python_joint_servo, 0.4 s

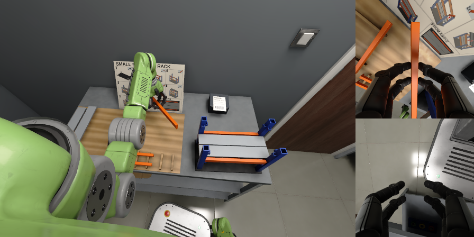R joints -20 -9 -11 52 150 45 95, 158 -220 517, -1 -21 -98, -31 93 -19, 40, tips 18 -28 147, 18 28 147, -18 28 147, -18 -28 147. L joints 16 9 68 28 139 131 -97, 572 310 995, 3 -11 -99, 81 -57 9, 9, tips 18 12 147, 18 -14 146, -18 -13 146, -18 12 146. Torso joints 790. Base. Head 20 55. Camera 101 26 1626, 54 20 -82, 34 -94 0
right.servo_j([-0.353, -0.156, -0.190, 0.912, 2.627, 0.780, 1.660])
right.gripper.move(0.040)
right.move_thumb(0.018, -0.028, 0.147)
right.move_index(0.018, 0.028, 0.147)
right.move_middle(-0.018, 0.028, 0.147)
right.move_ring(-0.018, -0.028, 0.147)
left.servo_j([0.279, 0.150, 1.185, 0.485, 2.422, 2.288, -1.701])
left.gripper.move(0.009)
left.move_thumb(0.018, 0.012, 0.147)
left.move_index(0.018, -0.014, 0.146)
left.move_middle(-0.018, -0.013, 0.146)
left.move_ring(-0.018, 0.012, 0.146)
torso.move(0.790)
base.move(0.000, 0.000, 0.000)
head.move(0.348, 0.958)

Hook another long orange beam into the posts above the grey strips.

right.servo_j([-0.351, -0.156, -0.190, 0.912, 2.627, 0.779, 1.659])
left.servo_j([0.051, 0.234, 1.183, 0.506, 2.280, 2.429, -1.231])
left.gripper.move(0.000)
left.move_thumb(0.018, 0.002, 0.142)
left.move_index(0.018, 0.000, 0.140)
left.move_middle(-0.018, 0.001, 0.140)
left.move_ring(-0.018, 0.001, 0.141)
